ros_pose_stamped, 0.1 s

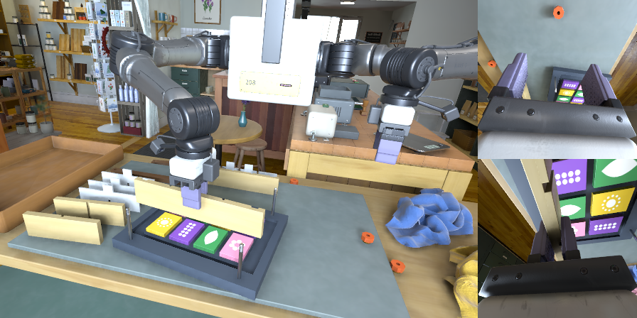R 610 -79 147, -1 1 -100, -99 17 1, 13. L 460 300 251, 0 0 -100, 98 -17 0, 77. Base. Camera 1085 98 454, -91 -17 -39, -21 98 6
right_pose: {position: {x: 0.6099, y: -0.0794, z: 0.1467}, orientation: {x: 0.645, y: -0.764, z: -0.004, w: 0.000}}
right_gripper: {position: 0.0134}
left_pose: {position: {x: 0.4603, y: 0.3001, z: 0.2507}, orientation: {x: 0.766, y: 0.643, z: 0.001, w: 0.001}}
left_gripper: {position: 0.0770}
base: {forward: 0.0000, left: 0.0000, turn_left: 0.000}

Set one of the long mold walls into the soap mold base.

right_pose: {position: {x: 0.6358, y: -0.0842, z: 0.1057}, orientation: {x: 0.642, y: -0.767, z: 0.000, w: -0.001}}
right_gripper: {position: 0.0071}
left_pose: {position: {x: 0.4603, y: 0.3002, z: 0.2504}, orientation: {x: 0.766, y: 0.643, z: 0.001, w: 0.001}}
base: {forward: 0.0002, left: 0.0000, turn_left: 0.000}
